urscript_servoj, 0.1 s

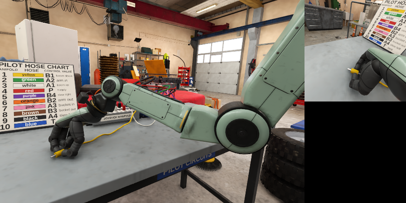R joints -23 19 88 18 -68 9, 624 338 848, -14 37 -92, 94 34 0, 3, tips 23 39 128, 24 71 131, 8 53 90, -13 49 80. Torso joints 650. Camera 133 435 1100, 71 -68 -18, -69 -73 4
servoj([-0.3958, 0.3284, 1.5276, 0.3129, -1.1792, 0.1647])
rq_move(248)
set_thumb([0.023, 0.039, 0.128])
set_index([0.024, 0.071, 0.131])
set_middle([0.008, 0.053, 0.090])
set_ring([-0.013, 0.049, 0.080])
set_torso([0.650])

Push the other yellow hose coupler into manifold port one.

servoj([-0.3959, 0.3279, 1.5237, 0.3139, -1.1765, 0.1627])
rq_move(255)
set_thumb([0.024, 0.048, 0.123])
set_index([0.026, 0.061, 0.125])
set_middle([0.008, 0.053, 0.087])
set_ring([-0.013, 0.049, 0.077])
